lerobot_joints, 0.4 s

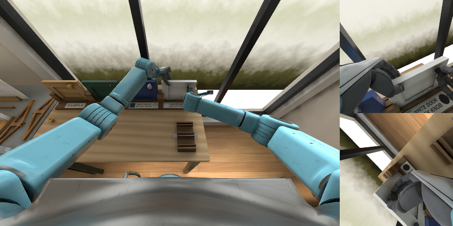R joints 52 22 -74 89 0 -69 -108, 609 -115 163, 100 1 1, 1 -8 -100, 28, tips 15 25 124, 24 68 125, 7 69 125. L joints 55 1 -37 58 28 -57 39, 646 6 171, 0 -42 -91, -100 0 0, 13, tips 15 -33 124, 24 -61 125, 6 -61 125. Torso joints 388. Base. Head 0 56. Camera 114 0 632, 56 0 -83, 0 -100 0
{"right_j1.pos": 51.9, "right_j2.pos": 22.0, "right_j3.pos": -74.5, "right_j4.pos": 88.8, "right_j5.pos": -0.4, "right_j6.pos": -68.5, "right_j7.pos": -108.2, "right_grip.pos": 29, "right_thumb_x.pos": 14.5, "right_thumb_y.pos": 25.1, "right_thumb_z.pos": 124.3, "right_index_x.pos": 24.2, "right_index_y.pos": 67.7, "right_index_z.pos": 125.1, "right_middle_x.pos": 6.5, "right_middle_y.pos": 68.6, "right_middle_z.pos": 125.2, "left_j1.pos": 54.9, "left_j2.pos": 1.2, "left_j3.pos": -36.5, "left_j4.pos": 57.8, "left_j5.pos": 28.0, "left_j6.pos": -57.2, "left_j7.pos": 39.0, "left_grip.pos": 14, "left_thumb_x.pos": 15.4, "left_thumb_y.pos": -32.7, "left_thumb_z.pos": 123.9, "left_index_x.pos": 24.1, "left_index_y.pos": -60.5, "left_index_z.pos": 125.0, "left_middle_x.pos": 6.4, "left_middle_y.pos": -60.8, "left_middle_z.pos": 124.9, "t1.pos": 387.6, "forward.pos": 0.0, "left.pos": 0.0, "turn_left.pos": 0.0, "pan.pos": 0.0, "tilt.pos": 56.0}

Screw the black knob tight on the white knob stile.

{"right_j1.pos": 58.6, "right_j2.pos": 6.4, "right_j3.pos": -93.6, "right_j4.pos": 66.9, "right_j5.pos": -10.4, "right_j6.pos": -92.4, "right_j7.pos": -131.7, "right_grip.pos": 29, "right_thumb_x.pos": 14.6, "right_thumb_y.pos": 25.6, "right_thumb_z.pos": 124.4, "right_index_x.pos": 24.2, "right_index_y.pos": 68.2, "right_index_z.pos": 125.1, "right_middle_x.pos": 6.5, "right_middle_y.pos": 68.3, "right_middle_z.pos": 125.1, "left_j1.pos": 54.9, "left_j2.pos": 1.1, "left_j3.pos": -36.5, "left_j4.pos": 57.6, "left_j5.pos": 28.1, "left_j6.pos": -57.0, "left_j7.pos": 38.9, "left_grip.pos": 0, "left_thumb_x.pos": 18.1, "left_thumb_y.pos": -58.8, "left_thumb_z.pos": 113.5, "left_index_x.pos": 21.4, "left_index_y.pos": -45.8, "left_index_z.pos": 119.1, "left_middle_x.pos": 5.5, "left_middle_y.pos": -47.9, "left_middle_z.pos": 119.0, "t1.pos": 387.5, "forward.pos": 0.0, "left.pos": 0.1, "turn_left.pos": 0.0, "pan.pos": 0.0, "tilt.pos": 56.1}
